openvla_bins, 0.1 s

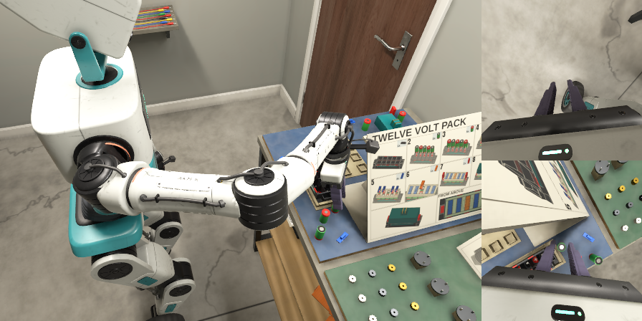R 273 108 903, 25 72 65, -39 69 -62, 32. L -377 164 1604, -1 67 75, 79 46 -41, 30. Base. Camera 1672, 0 -67 -74

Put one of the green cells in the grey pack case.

128 131 131 128 128 128 64 128 128 128 128 128 128 59 128 128 128
